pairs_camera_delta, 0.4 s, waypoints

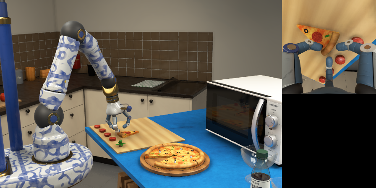R -105 175 1666, 18 94 28, -89 28 -36, 37, tips 0 -27 132, 23 14 133, -23 14 132. Base. Camera 579, -2 -97 -22

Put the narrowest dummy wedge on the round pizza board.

position x=-1 y=+14 z=-1 rotation rx=+1.1 ry=-0.4 rz=+0.2 grip=-8 thumb thumb_x=+0 thumb_y=+4 thumb_z=-1 index index_x=-5 index_y=-3 index_z=-2 middle middle_x=+4 middle_y=-3 middle_z=-2 | base forward=+0 left=+0 turn_left=+0.0
